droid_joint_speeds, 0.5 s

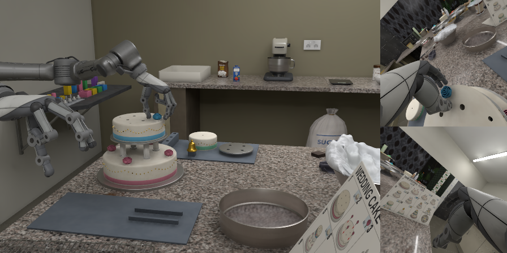R joints 77 97 -69 101 -141 55 -105, 687 -563 322, 49 -29 -82, 71 -41 57, 89, tips 10 -2 134, 26 103 135, 7 104 135, -11 44 71. L joints 76 41 -57 84 55 -76 49, 809 130 223, 0 0 -100, -99 14 0, 43, tips 13 -19 134, 26 -78 136, 7 -79 135, -11 -45 66. Torso joints 730. Base. Camera 874 -1222 547, 3 96 -26, 100 -4 -1

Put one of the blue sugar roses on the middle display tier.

[0.00, 0.00, 0.00, 0.00, 0.00, 0.00, 0.00, 0.14, 0.000, 0.000, 0.000, 0.000, 0.000, 0.000, 0.000, 0.000, 0.000, 0.000, 0.000, 0.000, 0.01, 0.00, 0.00, -0.01, 0.00, 0.00, 0.00, 0.60, 0.000, -0.004, 0.000, 0.000, 0.000, 0.000, 0.000, 0.000, 0.001, 0.000, 0.002, 0.005, 0.000, 0.000, 0.000, 0.000]
